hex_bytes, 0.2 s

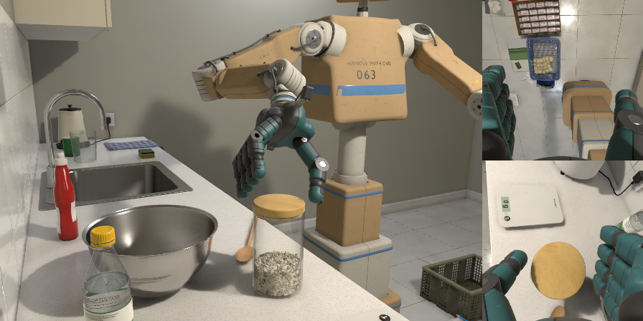R 79 210 726, -7 72 -70, -94 -27 -19, 107, tips 0 -69 180, 43 65 183, 14 65 183, -14 65 183, -43 65 183. L 912 324 988, 0 100 0, -90 0 -43, 156, tips 0 97 180, 43 -93 183, 14 -93 183, -14 -93 183, -43 -93 183. Camera 425, 0 22 98, 100 0 0

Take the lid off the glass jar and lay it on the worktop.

7D47F784A80080080050C8007B6800800830800800830800800830800800830800800800800800800800000800800800800800800800800800800800800800800800
